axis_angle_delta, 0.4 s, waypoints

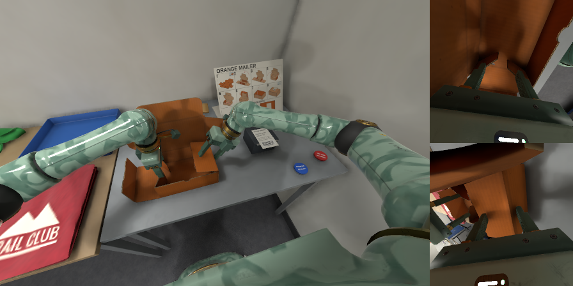R 471 -88 99, 0 57 -82, -1 -82 -57, 62. L 478 97 88, 2 1 -100, -100 2 -2, 65. Base. Head -16 49. Camera 148 -22 548, 63 -18 -76, -27 -96 0

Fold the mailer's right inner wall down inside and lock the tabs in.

right position: 0.4 0.4 -1.8; rotation: -0.91 -0.37 -0.21 16.1; gripper: 5.7
left position: -0.2 0.1 -1.0; rotation: -0.40 0.91 -0.09 0.5; gripper: 6.5
